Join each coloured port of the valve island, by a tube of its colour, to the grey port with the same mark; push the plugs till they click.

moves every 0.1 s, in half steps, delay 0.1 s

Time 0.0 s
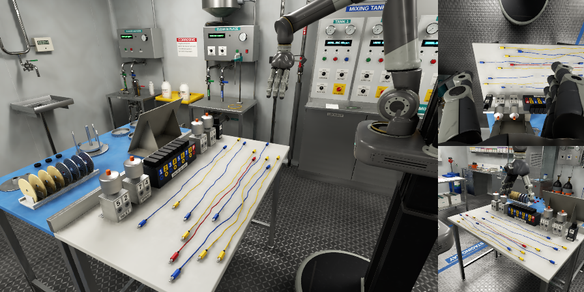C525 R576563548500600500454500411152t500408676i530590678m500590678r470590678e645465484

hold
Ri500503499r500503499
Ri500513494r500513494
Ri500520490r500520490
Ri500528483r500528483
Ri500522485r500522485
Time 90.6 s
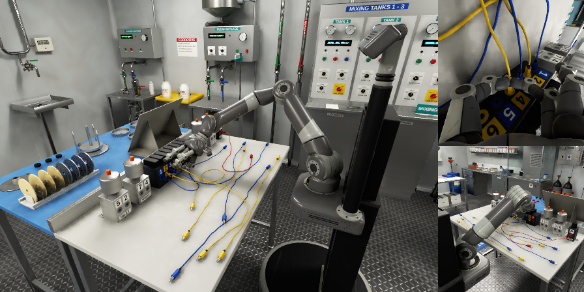C525 R452652515445565448468426442000t500485658i530599674m500509660r470599674e580566548

R508490508t500490501i500518488m500514501r500521485
R518480512t500490502i500513490
R533460516501502497500t500495500i500509492m500504500r500506495
R547442523501504497500t500499500
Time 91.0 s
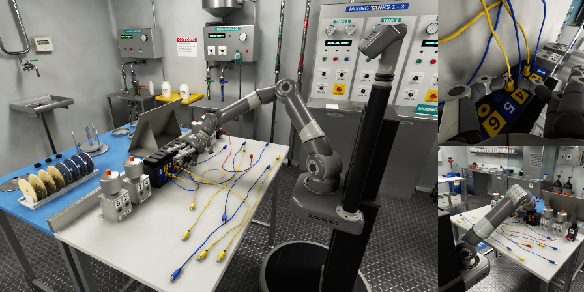C525 R455649517444565448468426442024t500475658i530621660m500522660r470623659e583565548

R565436531504510494500i500503497
R577440537504518490500
R580448540506524484500
R582460545507528482500
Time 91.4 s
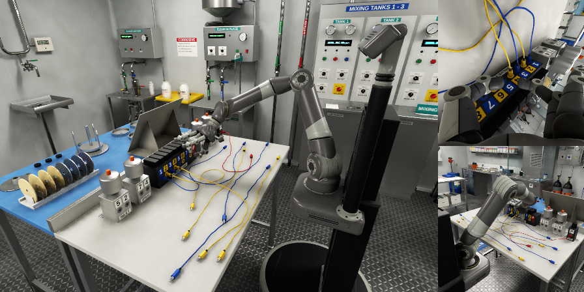C525 R470635524443570457457429444024t500475658i530622660m500523660r470625657e597552538

R584470549507530482500i500504496
R585474551509532481500
R584480553509532481500
R582486554509532481500i500503497
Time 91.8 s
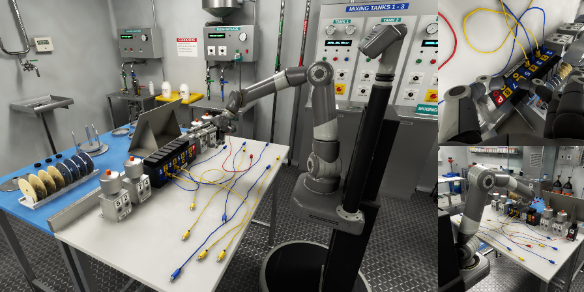C525 R488629536444579475436440452024t500475658i530622659m500523660r470625657e608540513

R583490556508532479500
R583490556508532479500i500503497
R583494558509532481500
R582498561509532481500
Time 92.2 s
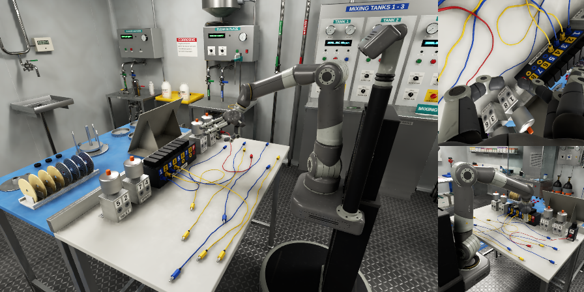C525 R507627549452587493418453467024t500475658i530621660m500523660r470625657e610537492

R580502561508532479500i500503497
R580504560508532479500
R580506561509532481500
R580510561511532480500i500503497e488502483
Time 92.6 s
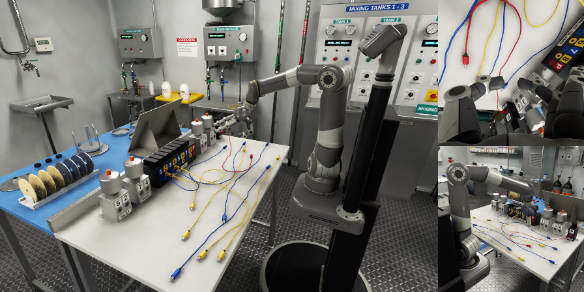C525 R525627562465593509407466486024t500475658i530620661m500523660r470625657e609537482

R579514562511532480500e487502490
R576516561509532481500i500503497e491500504
R579518562509532481500i500503497
R577522563509532481500i500503497
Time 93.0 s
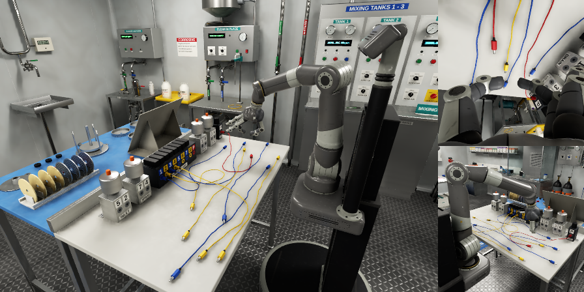C525 R542631576482596522402480508024t500475658i530618662m500523660r470625657e607537481

R573528560509532481500i500503497
R574532562511532480500
R574540562510528483500
R571550559507522486500
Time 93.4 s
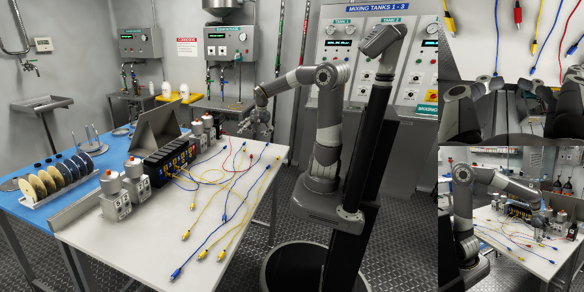C525 R560637590502595530405492530024t500475658i530616664m500523660r470625657e609537490

R559558551505514491500
R544562538505506496500
R526552521
R510536509502500499500e518508536
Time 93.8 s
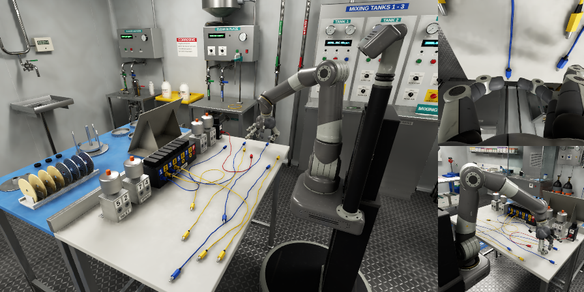C525 R572650599510594532408496539024t500475658i530616665m500523660r470625657e615538505

R501520502e511504521
hold
hold
R500500500
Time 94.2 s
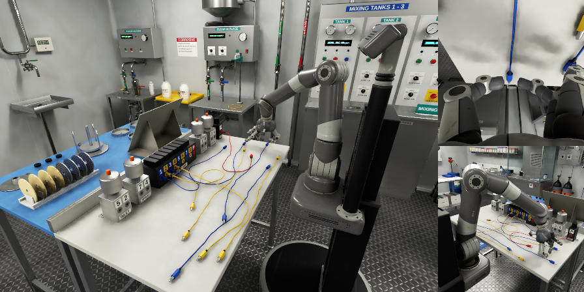C525 R572653600510594533408496539024t500475658i530616665m500523660r470625657e618539510

R501502502t500504500i500509492m500496500
R502512504500498500500t500502499i500508493m500497499r500499501
R503522507500494500500t500503500i500508493m500497500r500499500
R504530509500490500500t500501499m500498499
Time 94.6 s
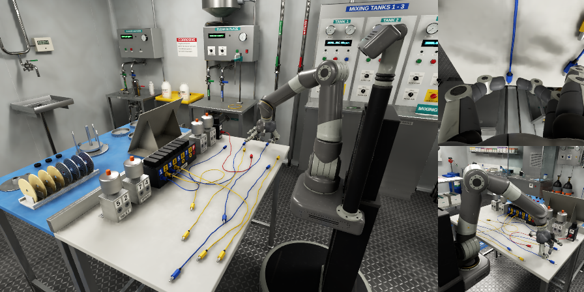C525 R572655601510594533407496538019t500477658i530619662m500520660r470625657e618539511

R504534509500490500500t500501500m500499500
R502532506500494500500m500498499
R502524504t500499500i500504496m500500501
R501516502t500501500i500503497r500503497
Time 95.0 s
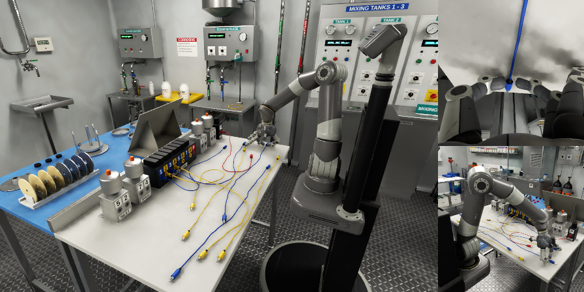C525 R573662603508594533405496532017t500478658i530621661m500518659r470619662e620541517

R500510500i500499500r500503497
Ri500500499r500503497
Ri500501499r500503497
Ri500505496
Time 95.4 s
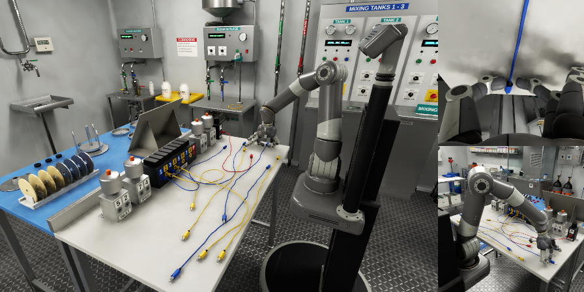C525 R573663603506594534405494532017t500479658i530620661m500519660r470617664e620541518

Rr500505496
Rt500504501i500505495m500495500r500509492
Rt500504501i500502498
Rm500494500
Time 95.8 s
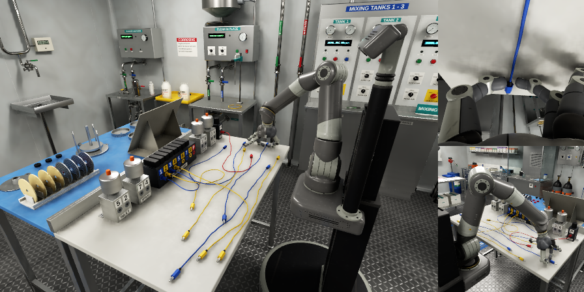C525 R573664603507594534405495532013t500481657i530624658m500517660r470619662e620541518

Rt500503501m500494500
R500504500t500503500m500495499
Rt500503500m500494499
Rt500504500m500496500
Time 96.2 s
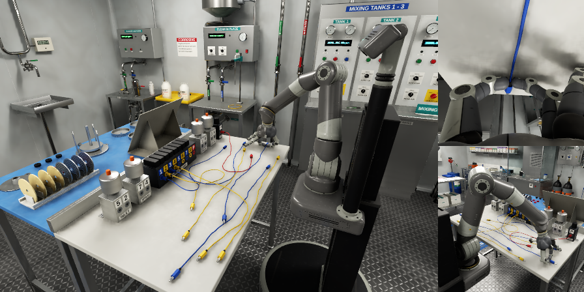C525 R573664603507594534405495532003t500484657i530623658m500510660r470620661e620541518

Rt500499500m500499499
Rt500502499i500499501m500496497r500502498
Ri500495504m500495497r500499501
Ri500493505r500497502
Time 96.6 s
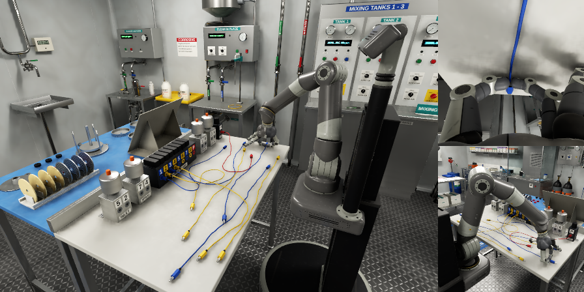C525 R573664603507594534405495532001t500485657i530623658m500509660r470619662e620541519

Ri500492506r500497502
R500502500r500497502
R498490496i500492506r500494504
R498480494r500493504
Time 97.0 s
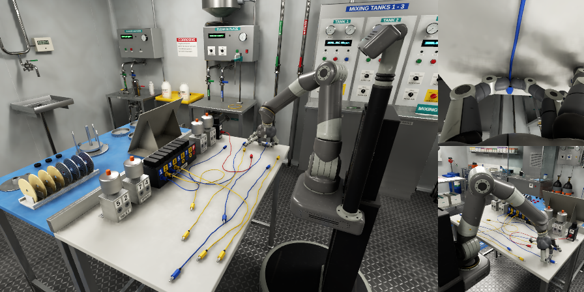C525 R573663603506594534405495532000t500485657i530621659m500509660r470615665e620541519

R498482496i500492506r500494504
Ri500494505m500497499r500496503
Ri500495504r500499501
Rr500500499
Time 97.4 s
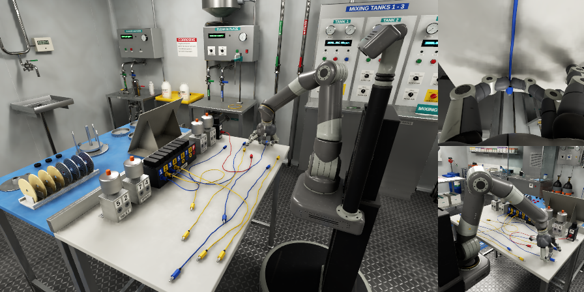C525 R572661602508594533405496532000t500485658i530612667m500509660r470608669e620540516

R498496496r500501499
R482478479
R464460461i500499501m500496498
R449460446500496500500i500498501r500499501
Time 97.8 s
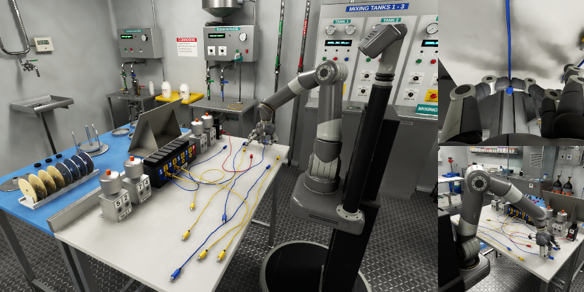C525 R570657599508594533406496532000t500485658i530610668m500509660r470609668e618540513

R440470441498492501500
R437480438496486502500t500503499m500495498r500496502
R437486438497478503500i500496502m500494497r500495503
R440490441496472506500t500504498i500493504r500493504
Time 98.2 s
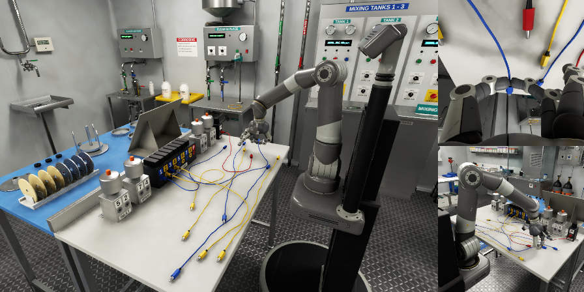C525 R556651586504594533403496524000t500485658i530608670m500508660r470606670e613537502

R443492444496470506500t500505498i500492505m500493496r500492504
R444494446496468506500i500492504m500492495e480500448
R442496446496468506500r500494503
R442498446494470507500
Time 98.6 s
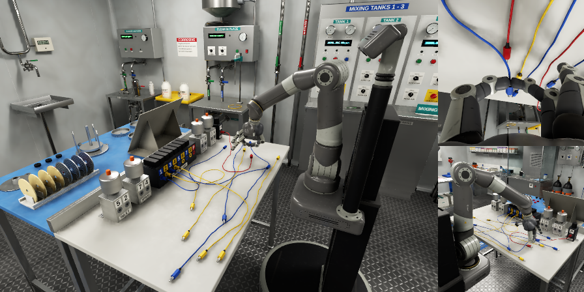C525 R543649573493595531400492501000t500486658i530599675m500508660r470598674e608537489

R442498446494468507500t500505497i500497501
R443498448496468506500
R440498447495470509500
R440500447495470509500
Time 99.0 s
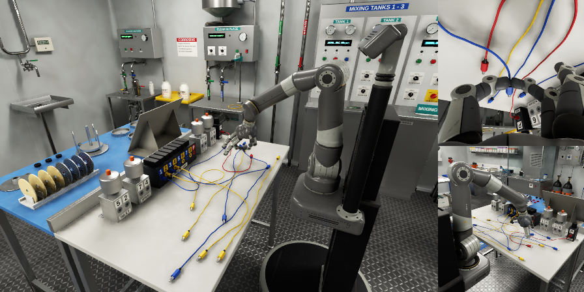C525 R530649561482595525403487477000t500486658i530595676m500508660r470596676e608537485

R441502449496468506500
R439502450496468506500
R439502450494468507500
R439500450496470506500
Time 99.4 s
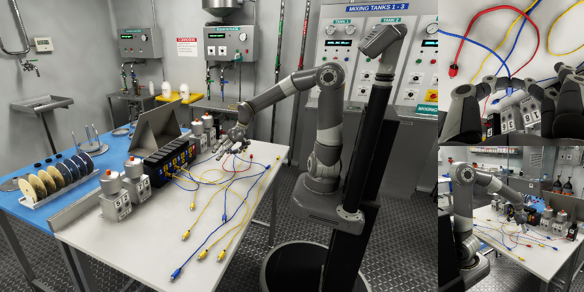C525 R516649549472595516412482455000t500486658i530595676m500508660r470595676e609537489

R438502451496470506500m500493496r500499500
R438504451494468507500t500503498m500495497e500508572
R438504452495468509500t500503499i500505498m500496498r500504498e496512578
R437504453497470508500t500502499i500507497r500507497
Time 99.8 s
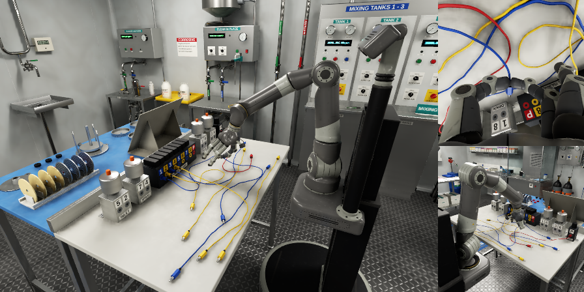C525 R502650537466594506427477436000t500486658i530595676m500508660r470595676e609538502

R434504452496470506500i500508496r500508496
R433504455496468506500i500506497r500507497
R434506457497470508500i500504498r500505497
R427506455496474506500i500503498
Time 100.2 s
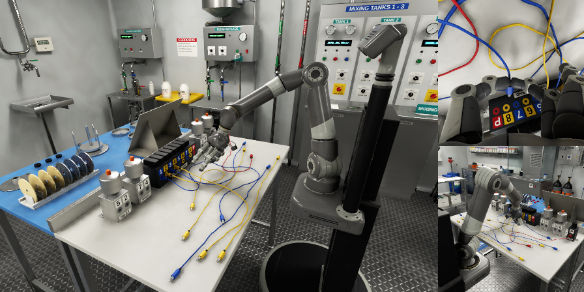C525 R488651526462592494445472421000t500486658i530603672m500508660r470604672e603542519

R423508457496478506500
R427510470497486503500
R436506484t500503498m500495497
R453504496501500502500i500499501m500496498
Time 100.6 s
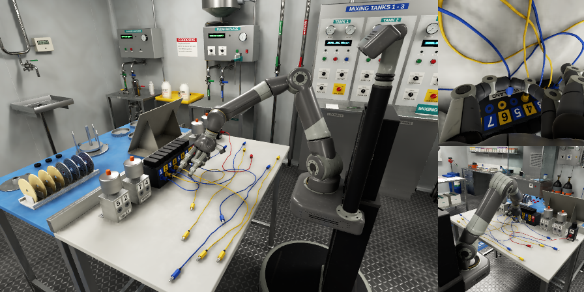C525 R471652518461591487457469415000t500486658i530605671m500508660r470605671e591550530

R472502505m500495497r500499501
Rt500502499m500496498
R499498503i500501500r500500501
R500498500r500501499
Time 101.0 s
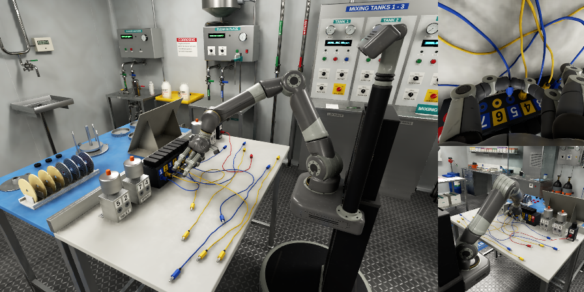C525 R466653519460591487457469415000t500486658i530605671m500508660r470605671e585553532

Ri500502499
hold
R496498502499498498500
R493496503496496495500
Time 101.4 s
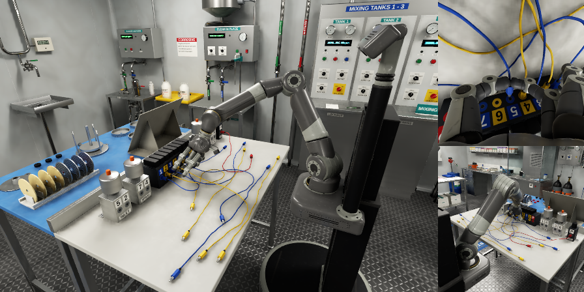C525 R466653519460591487457469415000t500486658i530607670m500508660r470606670e585553532

R485496506493496490500
R483498507494496485500
R482498508495496489500
R482498508498498494500
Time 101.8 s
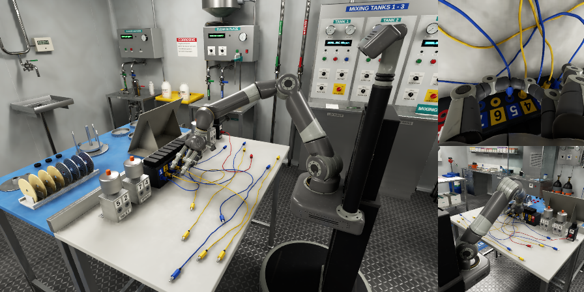C525 R463652520468593482458469415000t500486658i530607670m500508660r470606670e580557535

R485500506
R489500505r500501500
R489498505
R490498507
